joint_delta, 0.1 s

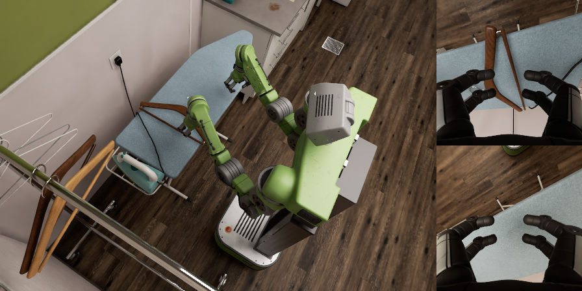R joints 23 -8 93 31 111 158 26, 487 -368 985, 0 0 -100, 46 89 0, 43, tips 18 -30 130, 18 29 130, -18 30 131, -18 -30 131. L joints -24 9 60 61 111 160 28, 544 -14 1001, 18 -12 -98, 28 96 -6, 44, tips 18 30 130, 18 -30 130, -18 -30 130, -18 30 131. Torso joints 689. Camera 154 625 2257, 16 -44 -88, -85 -51 10

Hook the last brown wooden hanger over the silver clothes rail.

R500500500499500501499500t500500500i500500500m500500500r500500500 L456585412434515469504499t500500500i500500500m500500500r500500500
